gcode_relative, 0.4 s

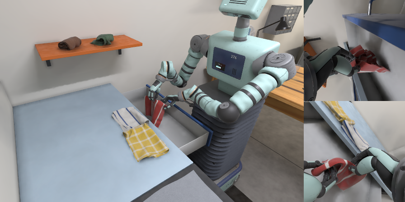R 416 -223 836, 0 0 -100, 100 8 0, 0, tips 14 35 103, 19 47 105, 4 48 105. L 379 -172 790, 77 -3 -64, 0 100 -6, 9, tips 14 -32 102, 18 -51 103, 4 -56 104. Base. Camera 975 529 1414, -49 -69 -53, -82 57 3

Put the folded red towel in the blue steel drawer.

T2 G91 G1 X0.0 Y0.0 Z0.0 A0.0 B0.0 C0.0 S0.0
T2 M100 (thumb) 0.2 -2.1 0.3
T2 M100 (index) -0.8 2.9 -0.2
T2 M100 (middle) 0.0 2.8 0.1
